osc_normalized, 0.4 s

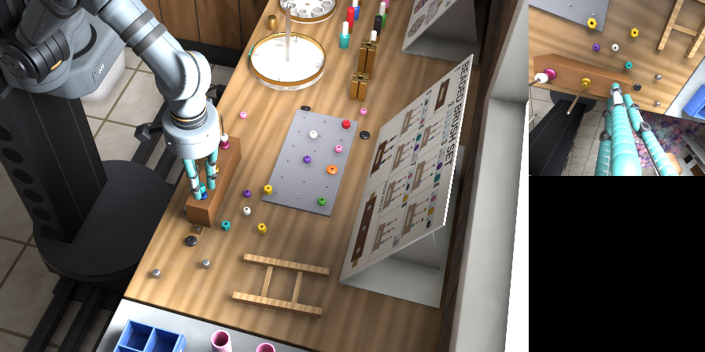R 468 -242 99, 0 0 -100, 87 -50 0, 25. Base. Camera 838 -956 1122, -19 59 -78, 96 29 -2

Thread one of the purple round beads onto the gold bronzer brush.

[0.000, -0.002, 0.089, 0.000, 0.000, 0.000, 0.61, 0.000, 0.000, 0.000]
